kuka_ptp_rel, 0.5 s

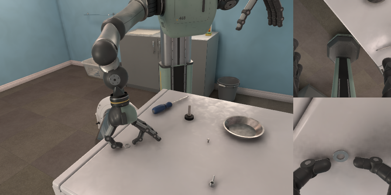R joints 74 41 -66 38 -76 -15 -10, 687 -475 5, 20 3 -98, -2 100 2, 31, tips 0 -25 129, 23 103 129, 0 24 130, -23 103 129. L joints 137 8 -123 81 -75 49 -114, 555 59 329, 0 0 -100, 0 -100 0, 126, tips 0 76 145, 23 -74 147, 0 -74 147, -23 -74 147. Torso joints 823. Camera 1249 -515 472, -87 18 -46, 23 97 -6

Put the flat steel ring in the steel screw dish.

R: PTP_REL {A1 -0.24, A2 -0.12, A3 -0.04, A4 -0.32, A5 0.36, A6 0.11, A7 -0.28}
R: GRIP(31.2)
